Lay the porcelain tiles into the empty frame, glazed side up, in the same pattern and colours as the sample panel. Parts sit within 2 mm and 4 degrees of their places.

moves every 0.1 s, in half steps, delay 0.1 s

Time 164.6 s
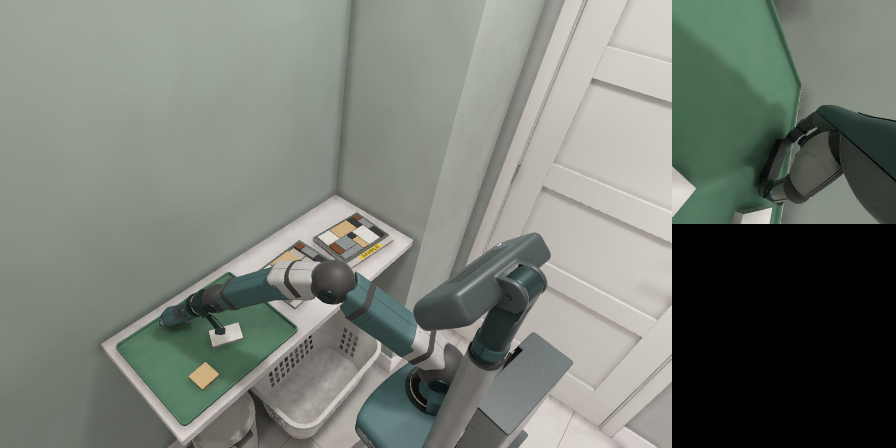C541 R402772452481582554406500467035t514513624i515582625m507544568e511682414

R497498503472524493500
R497498503474524494500
R499500502474526497500
R499500502476526498500
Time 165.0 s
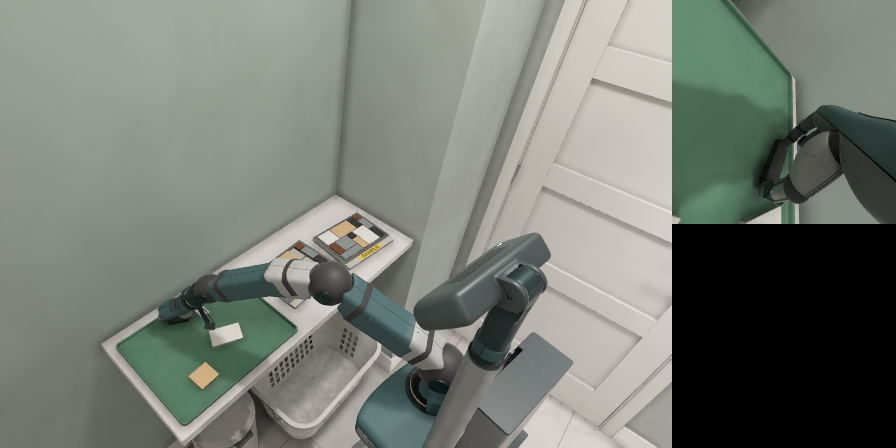C541 R402772452494592538401500484035t514513625i515582625m507544567e510685415

R499500504476528498500
R499500504477528499500
R500500503477528502500
R500500503477528502500
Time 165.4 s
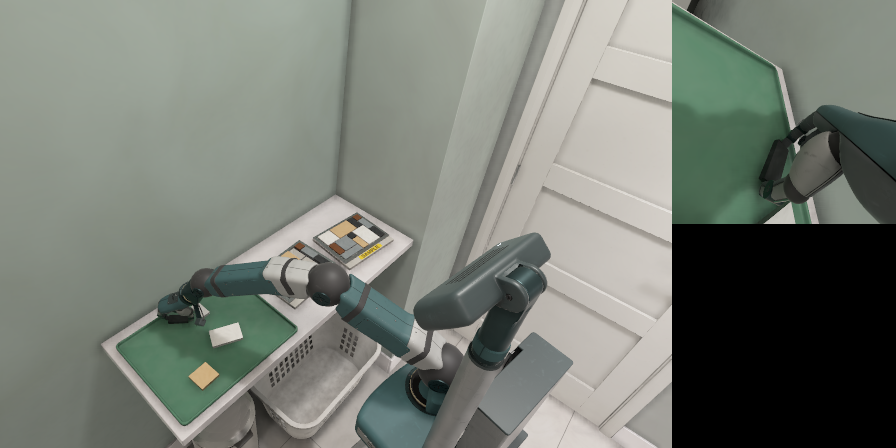C541 R402772452501597522400500504035t514513625i515582625m507544567e509687416

R500502503477530502500
R500502503479530503500
R502502504479530506500
R503502505481530507500
